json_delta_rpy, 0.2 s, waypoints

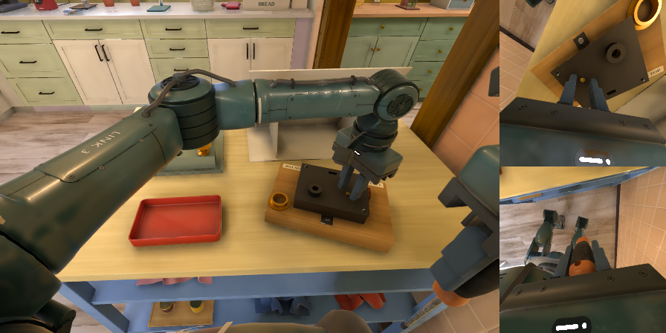R 258 -119 267, -1 -1 -100, 42 -91 0, 33. L 502 -55 98, 1 0 -100, 69 72 1, 24. Base. Head 19 42. Camera 108 28 469, 70 25 -67, 33 -94 0

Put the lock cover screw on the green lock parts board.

{"right": {"position": {"x": 0.3, "y": 0.3, "z": 0.7}, "grip": 0.00}, "left": {"position": {"x": 0.9, "y": 0.3, "z": -6.0}, "rotation": {"roll": -0.1, "pitch": -0.2, "yaw": 0.6}}, "base": {"forward": -0.1, "left": 0.1, "turn_left": 0.0}, "head": {"pan": -0.1, "tilt": 0.0}}
